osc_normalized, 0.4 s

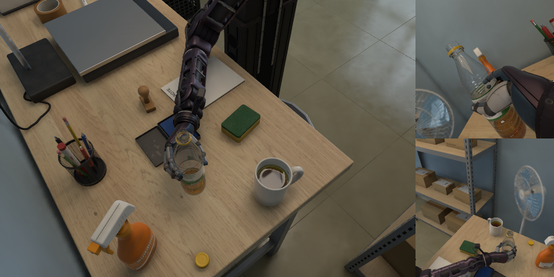R 310 -589 1001, 99 -10 -10, -7 -98 20, 48, tips 16 12 104, 17 74 106, 3 71 105, -10 70 102, -23 69 91. Camera 614 -729 1601, -47 29 -83, 59 80 -6

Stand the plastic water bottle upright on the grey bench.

[-0.001, 0.000, -0.003, 0.000, 0.000, 0.000, 0.52, -0.009, -0.203, 0.100, -0.001, 0.084, 0.004, -0.007, 0.079, 0.022, -0.003, 0.023, 0.004, 0.002, 0.012, -0.001]
